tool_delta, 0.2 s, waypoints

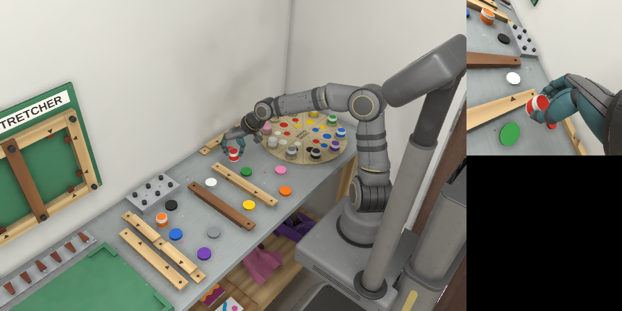R -9 932 1093, 0 100 -1, -97 0 25, 29, tips 13 17 105, 18 60 105, 3 59 105. Base. Camera 1019, -1 65 76, 100 1 0

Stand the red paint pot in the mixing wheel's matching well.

R438484499500499516485t501518496i499489497m501494498 B500500500
